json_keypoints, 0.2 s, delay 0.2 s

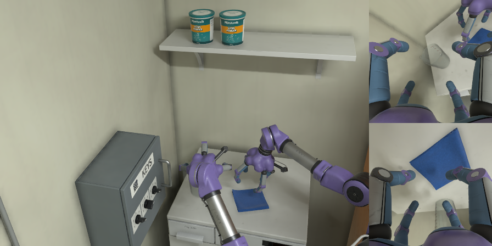R 818 -22 940, 26 17 -95, 18 96 22, 100, tips 0 -60 179, 60 0 179, 0 60 179, -60 0 179. L 807 218 1121, 74 -45 -50, -52 -86 1, 134, tips 0 77 179, 77 0 179, 0 -77 179, -77 0 179. Camera -308 838 2087, 77 -37 -51, -46 -88 -6
{"right": {"points": [786.9, -42.0, 1053.8, 807.3, -79.2, 926.6, 828.5, 35.6, 952.8], "thumb": [0.0, -59.6, 178.9], "index": [59.7, 0.0, 178.6], "middle": [0.0, 59.8, 178.6], "ring": [-59.7, 0.0, 178.6]}, "left": {"points": [717.8, 271.9, 1180.9, 766.9, 152.2, 1121.1, 846.2, 284.1, 1120.2], "thumb": [0.0, 76.9, 179.1], "index": [76.8, -0.2, 178.6], "middle": [0.3, -76.7, 179.0], "ring": [-77.0, 0.0, 178.8]}}

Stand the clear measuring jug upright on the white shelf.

{"right": {"points": [787.0, -42.2, 1053.8, 807.3, -79.7, 926.6, 828.6, 35.6, 952.7], "thumb": [0.0, -59.8, 179.0], "index": [60.0, 0.0, 179.4], "middle": [0.0, 60.0, 179.4], "ring": [-60.0, 0.0, 179.4]}, "left": {"points": [739.1, 291.7, 1090.2, 789.5, 172.6, 1029.7, 867.5, 305.9, 1029.5], "thumb": [0.0, 77.0, 179.0], "index": [77.1, -0.2, 178.6], "middle": [0.3, -77.1, 179.0], "ring": [-77.3, 0.0, 178.8]}}
